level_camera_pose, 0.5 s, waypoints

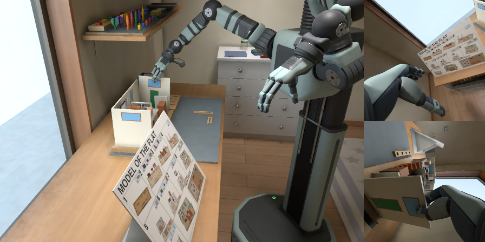R -142 497 1426, -58 82 -3, -14 -14 -98, 1, tips 12 32 104, 20 46 106, 6 47 106, -9 36 47. L 232 297 671, 0 100 0, 94 0 34, 81, tips 13 10 103, 18 -89 104, 3 -89 105, -11 -90 102. Base. Camera 1458, -1 46 89, 100 1 0
R465624606442582497486486402001t500500500i500500500m500500500r500500500 L558574418500600500594500534081t500500500i500500500m500500500r500500500 B500500500

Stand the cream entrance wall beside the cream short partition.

R465626606445584496486487402001t502512496i499493497m499494497
